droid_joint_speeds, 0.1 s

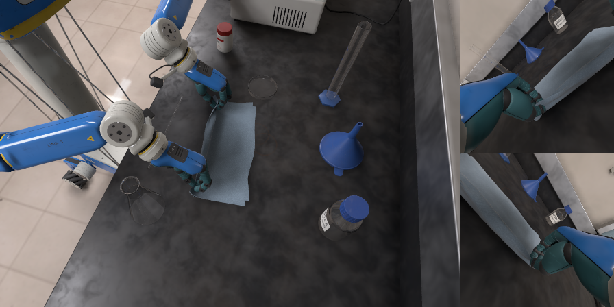R joints 26 41 -30 98 21 -62 24, 636 -234 34, 16 -17 -97, 97 24 11, 0, tips 16 44 122, 21 56 124, 4 56 123. L joints 51 24 -66 96 13 -90 88, 579 3 34, 10 2 -99, -97 -24 -11, 0, tips 17 -42 123, 22 -57 125, 4 -55 124. Torso joints 722. Camera 813 -440 658, -19 44 -88, 91 41 1

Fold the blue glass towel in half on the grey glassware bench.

[-0.34, -0.01, 0.03, 0.27, -0.59, 0.24, 0.25, 1.00, 0.000, 0.000, 0.000, 0.000, 0.000, 0.000, 0.000, 0.000, 0.000, -0.06, -0.02, -0.25, 0.16, -0.49, -0.15, 0.25, 1.00, 0.000, 0.000, 0.000, 0.000, 0.000, 0.000, 0.000, 0.000, 0.000, 0.001]
